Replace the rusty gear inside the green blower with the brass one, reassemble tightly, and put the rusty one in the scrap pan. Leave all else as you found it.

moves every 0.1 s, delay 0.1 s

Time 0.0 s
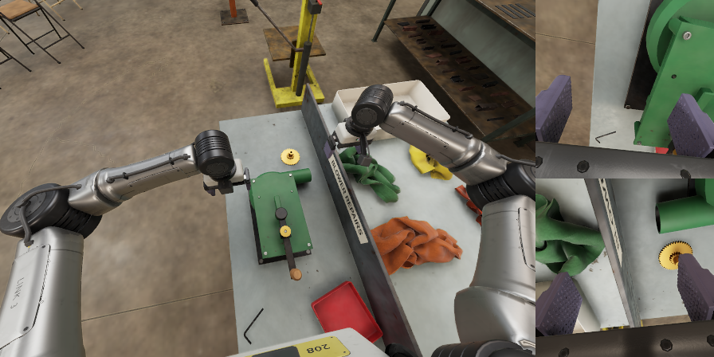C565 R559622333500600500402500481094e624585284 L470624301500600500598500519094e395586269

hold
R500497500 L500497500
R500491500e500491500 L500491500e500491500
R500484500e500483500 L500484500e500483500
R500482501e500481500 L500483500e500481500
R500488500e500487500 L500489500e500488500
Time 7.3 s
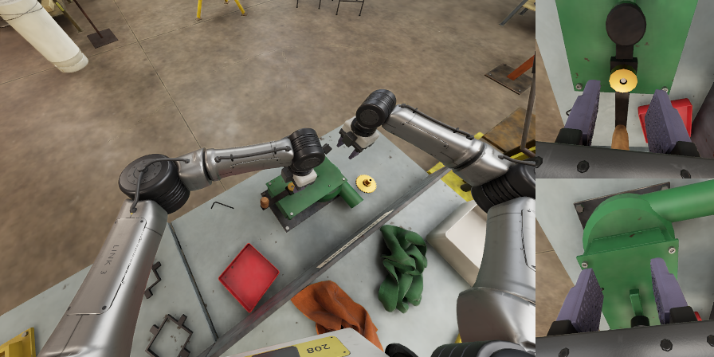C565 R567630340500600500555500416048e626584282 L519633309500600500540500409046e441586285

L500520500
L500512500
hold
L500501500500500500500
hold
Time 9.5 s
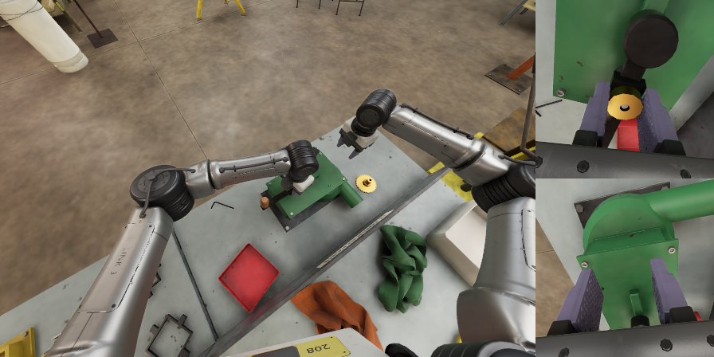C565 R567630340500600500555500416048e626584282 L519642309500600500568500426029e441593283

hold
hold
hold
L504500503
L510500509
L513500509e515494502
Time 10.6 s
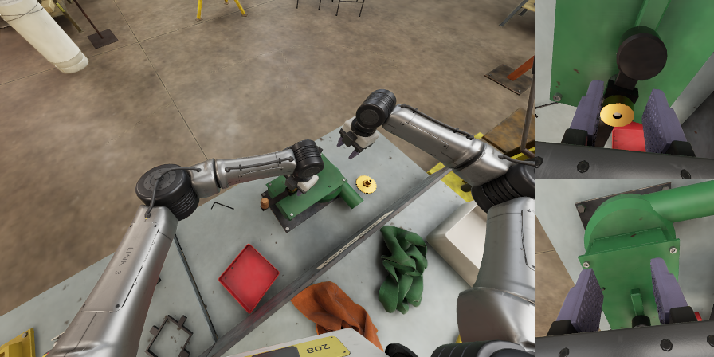C565 R567630340500600500555500416048e626584282 L521642309500600501569501427040e445592283

L485501487
L486501499
L492501509
L503500516
L513499518
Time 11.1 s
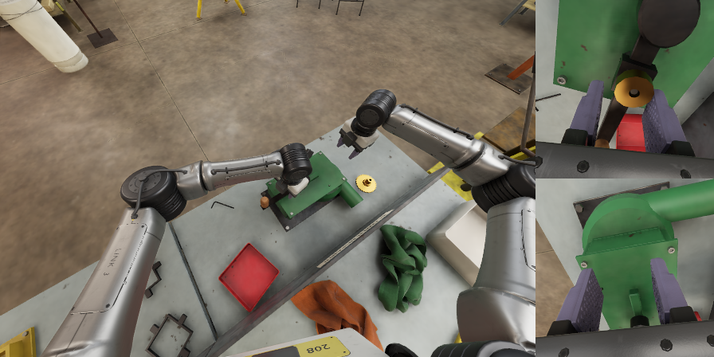C565 R567631340500600500555500416048e626584283 L515642307500600500568500427040e437593283

L516499519
L515499513
L514500501
L507500489
L496500483
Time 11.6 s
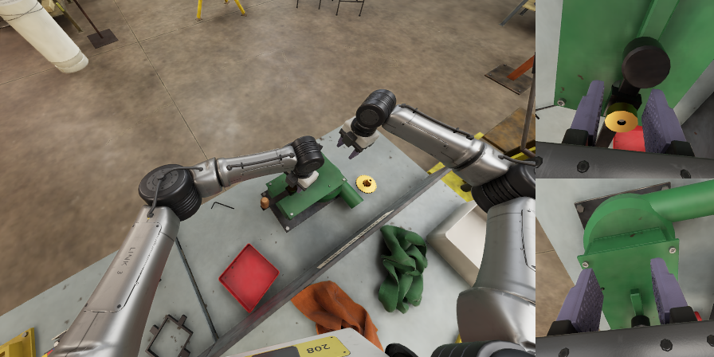C565 R567630340500600500555500416048e626584282 L523642311500600500569500427039e446592284

L486500483
L485500480e480500499
L485501487
L487501499
L493501510
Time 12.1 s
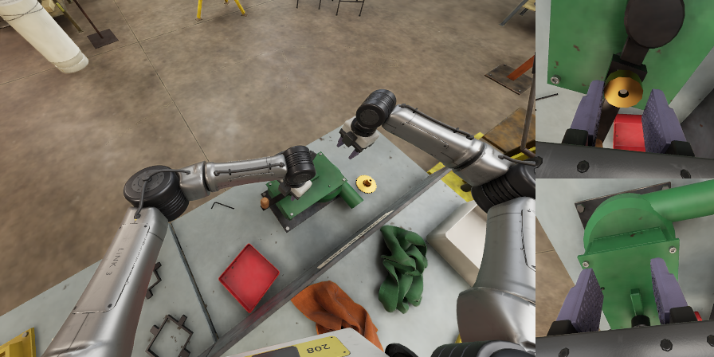C565 R567630340500600500555500416048e626584282 L516642305500600500569500427039e438593283

L504499516
L513499518
L516499519
L515499513
L513499500
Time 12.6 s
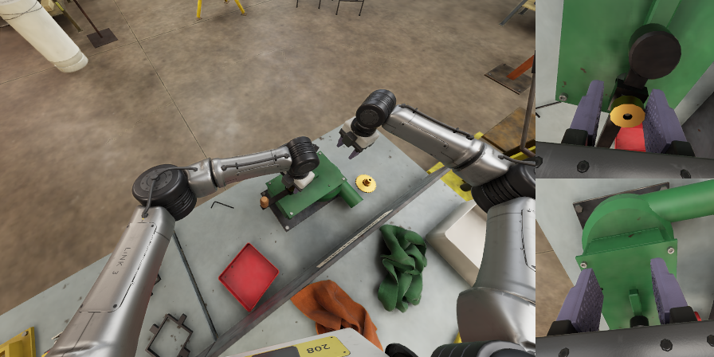C565 R568631340500600500555500416048e626584283 L520642312500600499568500427040e443592284

L507500489
L496501483
L487501483
L485501480
L485501487
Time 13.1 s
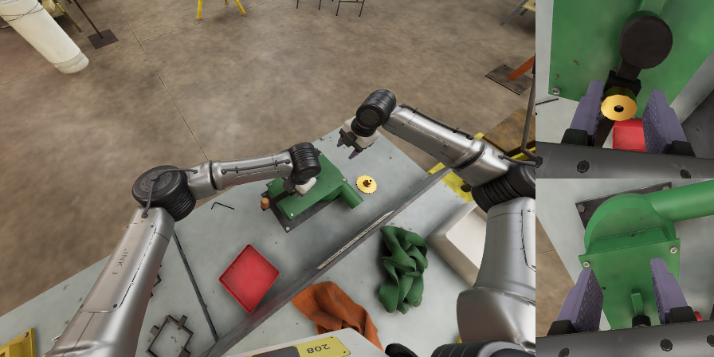C565 R567630340500600500555500416048e626584282 L519642307500600501569501427040e442593283

L486501499
L493501510e495495501
L504500516
L513499518
L515499519
